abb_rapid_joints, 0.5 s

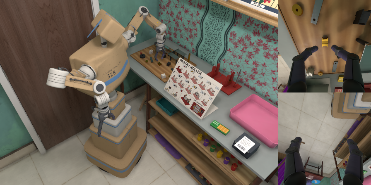R joints -13 134 16 133 -56 27 64, 274 -383 229, 0 0 -100, 0 100 0, 126, tips 0 -74 146, 0 74 147. L joints 37 110 -66 112 -58 5 -19, 164 582 77, 0 0 -100, 46 89 0, 37, tips 0 27 146, 0 -26 146. Torso joints 505. Base. Camera 891 -1034 1345, -37 62 -69, 87 50 -2
T_ROB_R: MoveAbsJ [-13.4,133.9,16.1,133.3,-56.1,27.2,63.9], vmax, fine, tool0;
T_ROB_R: g_MoveTo 126.1;
T_ROB_R: Set_thumb [0.0,-74.4,146.1];
T_ROB_R: Set_index [0.0,73.6,146.7];
T_ROB_L: MoveAbsJ [37.4,109.9,-66.2,112.5,-58.0,4.7,-19.5], vmax, fine, tool0;
T_ROB_L: g_MoveTo 36.7;
T_ROB_L: Set_thumb [0.0,27.3,146.1];
T_ROB_L: Set_index [0.0,-26.0,146.1];
Set_torso [505.1];
Set_base [0.0,0.0,0.0];

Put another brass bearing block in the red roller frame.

T_ROB_L: MoveAbsJ [37.0,108.6,-67.2,111.5,-57.0,3.9,-20.1], vmax, fine, tool0;
T_ROB_L: g_MoveTo 35.4;
T_ROB_L: Set_thumb [0.0,25.8,146.1];
T_ROB_L: Set_index [0.0,-24.6,146.1];
Set_base [-0.2,0.2,0.0];
